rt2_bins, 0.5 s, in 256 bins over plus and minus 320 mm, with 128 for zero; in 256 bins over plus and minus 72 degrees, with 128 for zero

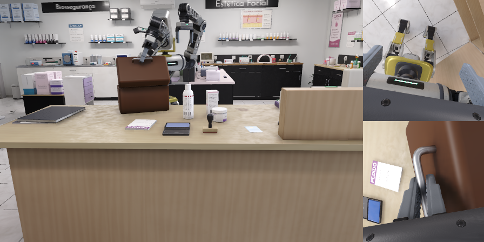R 474 -495 1232, -3 -47 -88, -88 43 -20, 10. L 278 -17 1326, 0 0 -100, 0 -100 0, 110. Camera 1740 -1332 1305, -73 63 -26, 66 75 -2

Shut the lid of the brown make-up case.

0 97 143 114 135 143 128 236 128 128 128 128 128 128 0
